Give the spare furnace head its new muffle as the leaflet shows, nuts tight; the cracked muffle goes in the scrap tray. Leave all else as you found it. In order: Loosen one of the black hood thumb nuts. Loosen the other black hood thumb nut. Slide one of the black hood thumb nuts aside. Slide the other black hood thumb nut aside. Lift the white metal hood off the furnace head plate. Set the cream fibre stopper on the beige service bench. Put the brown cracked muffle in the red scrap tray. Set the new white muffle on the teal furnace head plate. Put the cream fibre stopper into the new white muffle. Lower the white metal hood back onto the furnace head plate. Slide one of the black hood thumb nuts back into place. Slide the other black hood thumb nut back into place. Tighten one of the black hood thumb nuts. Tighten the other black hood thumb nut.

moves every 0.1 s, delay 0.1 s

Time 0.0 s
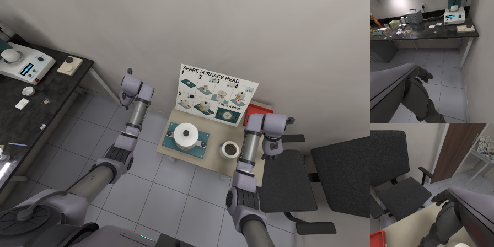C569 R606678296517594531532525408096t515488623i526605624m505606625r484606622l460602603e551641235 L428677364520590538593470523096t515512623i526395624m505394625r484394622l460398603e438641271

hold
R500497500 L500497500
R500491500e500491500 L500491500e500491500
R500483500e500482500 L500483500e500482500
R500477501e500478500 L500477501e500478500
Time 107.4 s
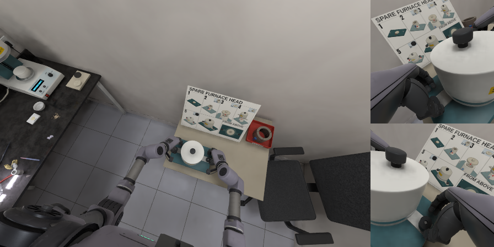C569 R539729286478598501507500600039t512517625i523571625m505572625r489540566l473538560e543651188 L489729302520597488448499415039t519482625i523428625m505429625r489460566l473462559e431651224

R486499501i500501500 L485498507t494493499
R492498477t503509499 L484498484t495489498
R508501470t501506499 L496502469t499495499
R525501484t500501500 L514501476t501500500
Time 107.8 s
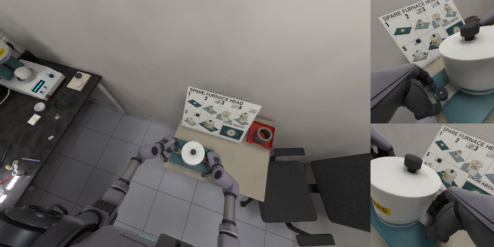C569 R534729283478598502507499600035t516522625i523572625m505572625r489540566l473538560e538651184 L483729302519597488448500415035t513478624i523428625m505428625r489460566l473462559e426650222

R532500493t499498500 L522500484
R524501485m500495498 L516501481t502502500i499507499
R507502502t499498500m500499500 L510502498i500502500
R497502529i499493499 L511501523t501501500m500506499
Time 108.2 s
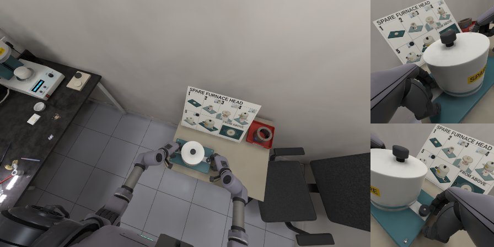C569 R544729278478597503507499600038t516522624i523577626m505572625r489540566l473538560e545650180 L489729294519597489448500415038t514478624i523428625m505422626r489460566l473462559e430650215

R488500532 L502499531i500499500m500504499
R482498513i500499500 L489499519m500501500
R478500503 L483500511
R478500512t504505500 L485499519t495496499
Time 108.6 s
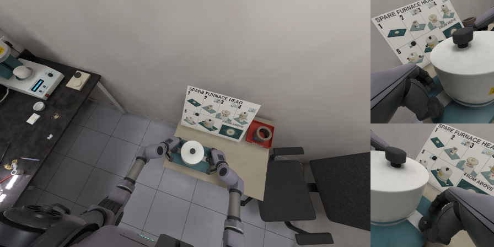C569 R539729286478598501507500600039t512517624i523571625m505572626r489540566l473538560e543651188 L489729302520597487448499415039t520482625i523428625m505428625r489460566l473462559e431651224

R485499501t505507500 L484498508t492494499
R490499478t503510499i500501500 L481497486t492489499
R508501471t501506499 L495501471t498493500
R526501484t499500500 L514502476t501499500
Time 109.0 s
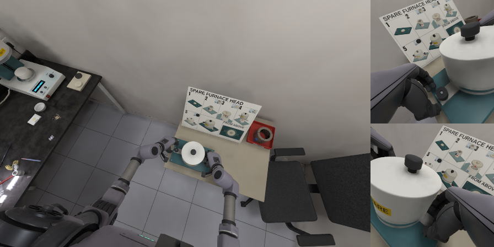C569 R533729281478597502507500600034t516523624i523572625m505573626r489540566l473538560e538651184 L482729300519597488448500415035t513477624i523427625m505428625r489460566l473462559e426650222

R532499493t499498500 L523501482t502502500
R524501485m500496498 L517502479t502502500i499506499
R507502502t499498500i500495500m500499499 L510502498i500501500
R496502529 L511501523
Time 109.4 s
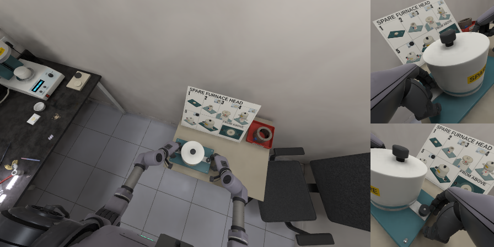C569 R544729278478598502507499600037t515522624i523577626m505572625r489540566l473538560e545650180 L489729293519597488448500415038t515478624i523428625m505423626r489460566l473462559e430650216

R488500531i500495499 L501498531m500504499
R483498511500499500500i500499500 L488498517m500501500
R485501492500495501500i500501500 L483500499501495498500
R492501491501489503500t505504500 L486500494501489495500t496495499m500499500
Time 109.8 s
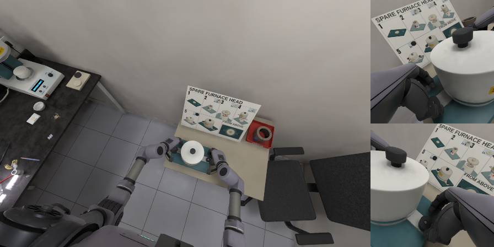C569 R539729285478597501505500600039t512518624i523571625m505572625r489540566l473538560e543651188 L489729302520597488449500414039t518483625i523428625m505429625r489460566l473462559e431651223

R502500493501485503500t503504500 L494500493501485493500t496495499m500499500
R505499497501485503500t501502500 L500501495501485493500t499498500
R502500500501485503500 L499501498501488495500t500500501
R500500501501485504500t499499500 L498501500501491496500
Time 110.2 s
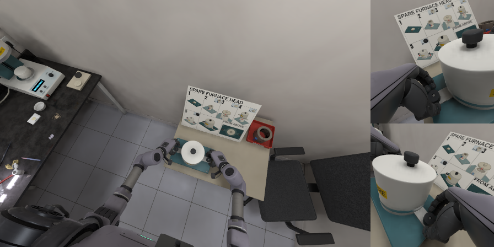C569 R539729283474597498487498599035t516522624i523572625m505572625r489540566l473538560e546651189 L487729299530595494466505406035t514478624i523428625m505428625r489460566l473462559e429650217

R500500501501485504500 Lt501501500
R501500500501485503500
R500500501501485503500 L500500500500499500500
R500501501501485503500
